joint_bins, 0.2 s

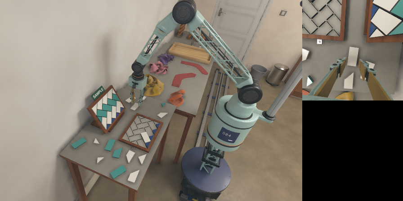R joints 83 48 107 0 25 -79, 124 -748 52, 0 0 -100, -5 -100 0, 51. Torso joints 227. Base. Camera 1214 -274 1084, -73 -23 -65, -38 92 10

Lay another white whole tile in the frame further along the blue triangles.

128 131 128 128 124 128 75 128 128 128 128
